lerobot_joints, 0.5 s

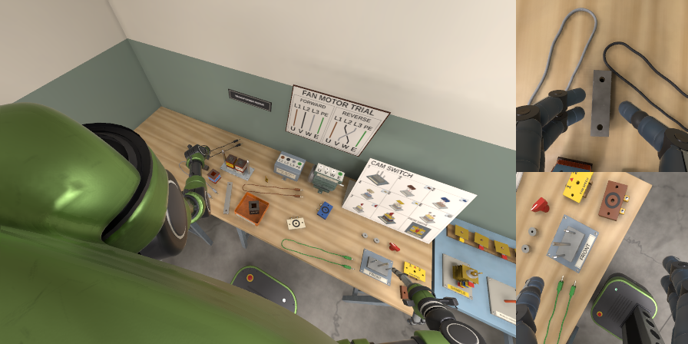R joints 52 -21 123 45 -86 91, 339 -401 197, 22 -14 -97, -80 -59 -10, 126, tips 0 -75 146, 12 74 147, -12 74 147. L joints 44 21 53 24 -32 114, 494 647 52, -2 37 -93, 100 4 0, 37, tips 0 27 146, 12 -26 147, -12 -26 147. Torso joints 841. Camera 93 36 983, 46 26 -85, 50 -87 0
{"right_j1.pos": 51.7, "right_j2.pos": -20.9, "right_j3.pos": 123.2, "right_j4.pos": 45.1, "right_j5.pos": -86.5, "right_j6.pos": 91.0, "right_grip.pos": 100, "right_thumb_x.pos": 0.0, "right_thumb_y.pos": -74.9, "right_thumb_z.pos": 145.6, "right_index_x.pos": 11.5, "right_index_y.pos": 73.7, "right_index_z.pos": 146.7, "right_middle_x.pos": -11.5, "right_middle_y.pos": 73.7, "right_middle_z.pos": 146.7, "left_j1.pos": 44.5, "left_j2.pos": 20.7, "left_j3.pos": 52.5, "left_j4.pos": 24.1, "left_j5.pos": -32.2, "left_j6.pos": 114.1, "left_grip.pos": 29, "left_thumb_x.pos": 0.0, "left_thumb_y.pos": 27.4, "left_thumb_z.pos": 145.6, "left_index_x.pos": 11.5, "left_index_y.pos": -26.3, "left_index_z.pos": 146.5, "left_middle_x.pos": -11.5, "left_middle_y.pos": -26.3, "left_middle_z.pos": 146.6, "t1.pos": 840.9}

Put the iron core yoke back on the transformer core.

{"right_j1.pos": 51.8, "right_j2.pos": -20.9, "right_j3.pos": 123.2, "right_j4.pos": 45.1, "right_j5.pos": -86.5, "right_j6.pos": 91.0, "right_grip.pos": 100, "right_thumb_x.pos": 0.0, "right_thumb_y.pos": -74.8, "right_thumb_z.pos": 145.6, "right_index_x.pos": 11.5, "right_index_y.pos": 73.6, "right_index_z.pos": 146.8, "right_middle_x.pos": -11.5, "right_middle_y.pos": 73.6, "right_middle_z.pos": 146.8, "left_j1.pos": 44.2, "left_j2.pos": 24.5, "left_j3.pos": 41.4, "left_j4.pos": 27.5, "left_j5.pos": -24.8, "left_j6.pos": 111.1, "left_grip.pos": 29, "left_thumb_x.pos": 0.0, "left_thumb_y.pos": 27.2, "left_thumb_z.pos": 145.3, "left_index_x.pos": 11.5, "left_index_y.pos": -26.6, "left_index_z.pos": 146.6, "left_middle_x.pos": -11.5, "left_middle_y.pos": -26.6, "left_middle_z.pos": 146.6, "t1.pos": 840.9}
